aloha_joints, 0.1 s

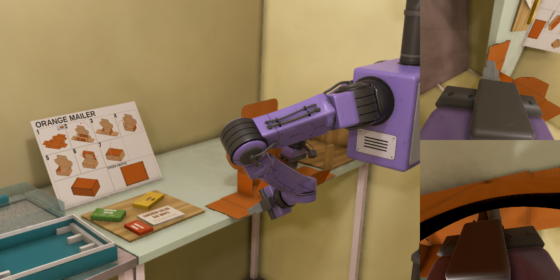R joints 84 35 65 93 54 68 -130, 519 -144 837, 17 -1 -99, -4 -100 0, 6. L joints 71 61 47 132 -49 86 2, 393 212 855, 82 -3 -57, 57 -2 82, 0. Torso joints 825. Base. Camera -596 1466 1554, 65 -70 -29, -73 -69 1
[1.245, 1.066, 0.817, 2.309, -0.848, 1.499, 0.031, 0.00, 1.465, 0.604, 1.136, 1.629, 0.934, 1.192, -2.265, 0.07, 0.825, 0.000, 0.000, 0.000]

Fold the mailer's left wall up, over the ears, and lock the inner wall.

[1.134, 0.965, 0.842, 2.176, -0.941, 1.555, 0.102, 0.00, 1.442, 0.588, 1.137, 1.587, 0.969, 1.186, -2.301, 0.00, 0.826, 0.000, 0.000, 0.000]
